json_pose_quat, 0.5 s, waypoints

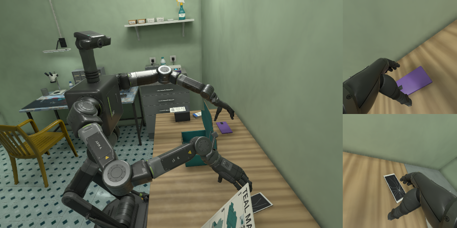R 619 -358 935, 16 10 -98, 87 -49 9, 96, tips 15 -11 123, 21 104 124, 4 104 126, -12 105 122, -27 100 105. L 699 218 923, 1 0 -100, -100 -9 -1, 96, tips 15 11 124, 21 -104 125, 4 -105 125, -13 -105 122, -27 -100 104. Base. Camera 437 -947 1548, -6 90 -44, 100 3 -8
{"right": {"position": [0.619, -0.358, 0.935], "rotation": [0.003, -0.858, -0.505, -0.096], "gripper": 0.096, "thumb": [0.015, -0.011, 0.123], "index": [0.021, 0.104, 0.124], "middle": [0.004, 0.104, 0.126], "ring": [-0.012, 0.105, 0.122], "little": [-0.027, 0.100, 0.105]}, "left": {"position": [0.699, 0.218, 0.923], "rotation": [0.006, -0.740, 0.673, -0.004], "gripper": 0.096, "thumb": [0.015, 0.011, 0.124], "index": [0.021, -0.104, 0.125], "middle": [0.004, -0.105, 0.125], "ring": [-0.013, -0.105, 0.122], "little": [-0.027, -0.100, 0.104]}, "base": [0.000, 0.000, 0.000]}

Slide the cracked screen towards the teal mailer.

{"right": {"position": [0.671, -0.387, 0.924], "rotation": [0.003, -0.966, -0.234, -0.108], "little": [-0.028, 0.103, 0.102]}, "left": {"thumb": [0.015, 0.010, 0.124], "index": [0.022, -0.104, 0.125], "middle": [0.004, -0.104, 0.125], "little": [-0.028, -0.102, 0.103]}}
